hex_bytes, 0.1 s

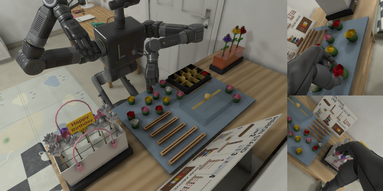R -275 369 706, 0 100 0, 70 0 -72, 96, tips 15 -12 123, 21 106 124, 4 106 125, -13 107 122, -28 104 102. L -6 658 802, -1 100 -1, 12 1 99, 17, tips 15 -24 125, 15 -69 126, 6 -44 74, -10 -40 66, -21 -39 59. Base. Camera 723, -4 67 74, 100 6 0

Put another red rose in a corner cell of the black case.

800800800800800800000800800800800800800800800800800800800800800800800800800800800800FA38008008008008008008008007E68017F27E98008007F3800800800
